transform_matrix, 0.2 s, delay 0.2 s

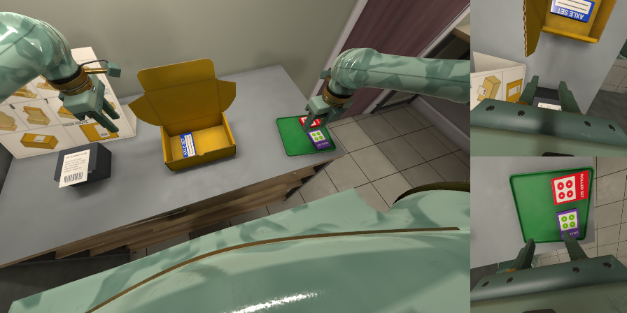R 397 -380 103, 1 0 -100, -1 -100 0, 56. L 538 223 176, 0 -1 -100, -100 2 0, 40. Base. Camera 138 -19 547, 45 -14 -88, -30 -96 0
right matrix: 1.000 -0.013 0.014 0.397 -0.013 -1.000 -0.001 -0.380 0.014 0.000 -1.000 0.103; gripper: 0.056
left matrix: -0.024 -1.000 -0.004 0.538 -1.000 0.024 -0.008 0.223 0.008 0.003 -1.000 0.176; gripper: 0.040
base: 0.000 0.000 0.000

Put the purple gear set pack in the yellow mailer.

right matrix: 1.000 -0.014 0.011 0.387 -0.014 -1.000 -0.005 -0.434 0.011 0.004 -1.000 0.060; gripper: 0.062
left matrix: -0.024 -1.000 -0.004 0.539 -1.000 0.024 -0.007 0.223 0.007 0.004 -1.000 0.176
